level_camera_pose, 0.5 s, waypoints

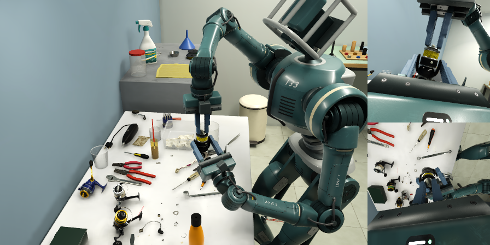R 47 550 934, 1 100 1, 98 -1 18, 16. L 47 600 934, -42 -44 79, 90 -6 44, 56. Base. Camera 1609, -1 49 87, 100 2 0
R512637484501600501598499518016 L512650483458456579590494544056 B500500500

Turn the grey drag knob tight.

R512637484501600500585499552040 L512650483459455579590494544046
